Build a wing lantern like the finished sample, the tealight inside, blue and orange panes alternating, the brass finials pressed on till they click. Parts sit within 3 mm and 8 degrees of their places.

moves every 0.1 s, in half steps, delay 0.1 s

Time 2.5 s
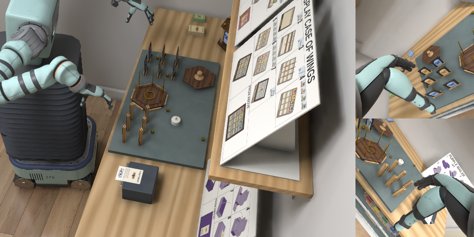C550 R454792497500600499600500501081t513490603i520589604m505590605e362769475 L489778604500600500400500499081t513510603i520411604m505411605e453722673

B506438478
B506439478
B506442479
B506448481
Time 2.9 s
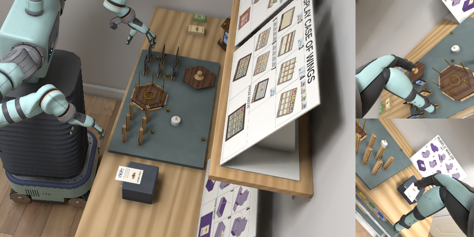C550 R449793464500600500600500494081t513490603i520589604m505590605e356769449 L491778569500600500400500506081t513510603i520411604m505411605e460722641

B505457485
B504468489
B503480493
hold
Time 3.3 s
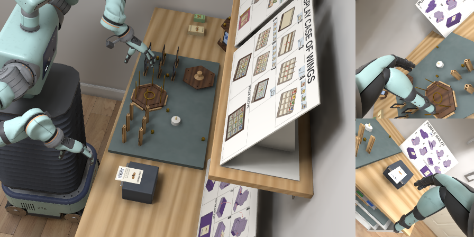C550 R445793443500600500600500490081t513490603i520589604m505590605e352768435 L491778546500600501400499510081t513510603i520411604m505411605e463722624

hold
hold
hold
hold
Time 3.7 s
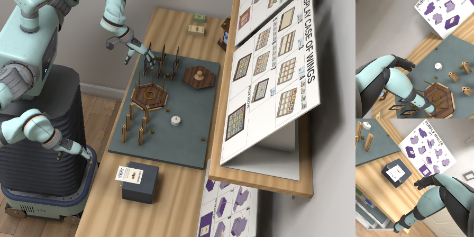C550 R445792444500600499600500490081t513490603i520589604m505590605e352768435 L491778548500600500401500510081t513510603i520411604m505411605e463722623

hold
hold
hold
hold
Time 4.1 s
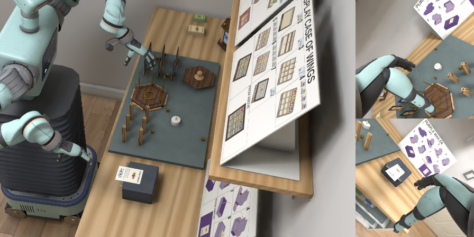C550 R445793443500600500599500490081t513490603i520589604m505590605e352769435 L491778546500600500401500510081t513510603i520411604m505411605e463722623

hold
hold
L496498500497498501500
L492502498492496507500e501502503
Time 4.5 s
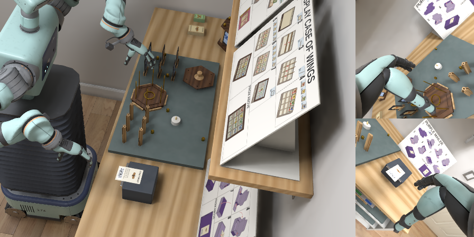C550 R445792443500600500599500490081t513490603i520589604m505590605e352769435 L491778546499600500400499510081t513510603i520411604m505411605e463723623

L487506495485494515500e503504504
L480508492477490522500e503506511
L471508487471484530500e505508516
L464506482463478537500e506510519
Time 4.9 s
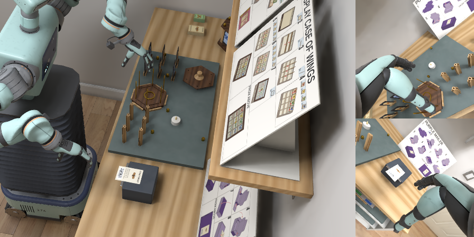C550 R445792443500600500599500490081t513490603i520589604m505590605e352769435 L487780544487598486401487504081t513510603i520411604m505411605e463724626

L461500475455472547500e506512523
L458490472450464557500e506514528
L458478467445456566500e504514531
L464462465442448573500e502514535
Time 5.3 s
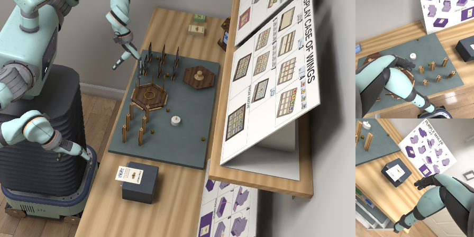C550 R445792443500600500599500490081t513490603i520589604m505590605e352768435 L478779536461577449414450492081t513510603i520411604m505411605e464726632

L476446467439440583500e504520540
L492430471438432594500e504522540
L513418480437424605500e502522544
L539412493436420611500e501526546
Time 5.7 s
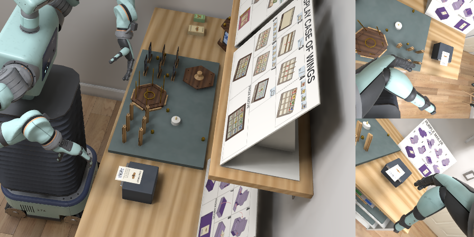C550 R445792443500600500599500490081t513490603i520589604m505590605e352769435 L474767528462525411458409493081t513510603i520411604m505410605e464728638

L567412510436416620500e498526546
L592424532435416626500e494522546
L611442555436416629500e495526545
L621466576436414631500
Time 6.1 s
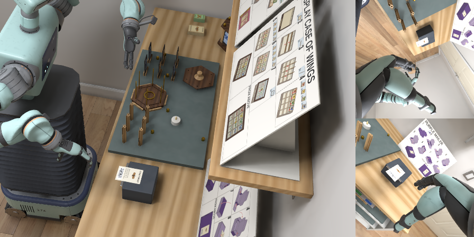C550 R445792443500600500599500490081t513490603i520589604m505590605e352769435 L494747531540471413543422546081t513510603i520411604m505410605e463733650

L619494596435414631500
L610524613432414627500
L596548624433414621500
L573568628439416613500
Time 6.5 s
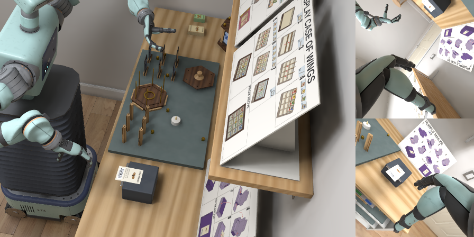C550 R445792443500600500599500490081t513490603i520589604m505590605e352769435 L521750554593512467533505594081t513510603i520411604m505410605e460738659

L547580626443416606500
L523584620447418594500e486520531
L503586612453420586500e487520529
L484582600460426576500e485512524
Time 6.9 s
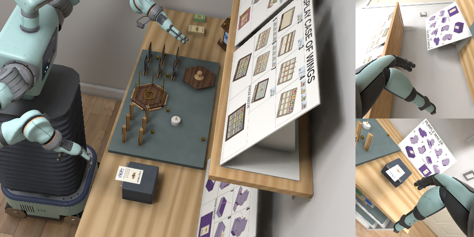C550 R445792443500600500599500490081t513490603i520589604m505590605e352769435 L530767578574567499464541584081t513510603i520411604m505410605e457741665

L471572586470432568500e484506521
L465564576476438560500e490510515
L462550564480446551500e489510517
L463540550486456540500
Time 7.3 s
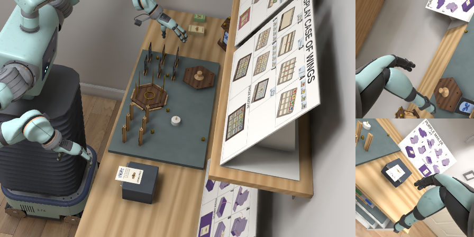C550 R445792443500600500599500490081t513490603i520589604m505590605e352769435 L522786599524597504409521536081t513510603i520411604m505410605e453744671

L466530539491464531500
L475520527494474524500
L482510518496484516500
L491504509499492506500
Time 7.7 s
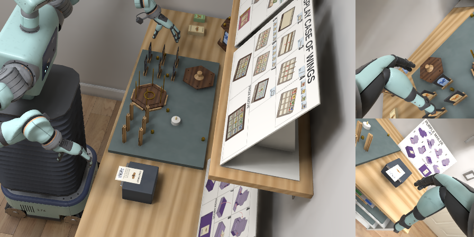C550 R445792443500600500599500490081t513490603i520589604m505590605e352769435 L516793606503600500401503514081t513510603i520411604m505410605e451744673

hold
hold
hold
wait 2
L496494503
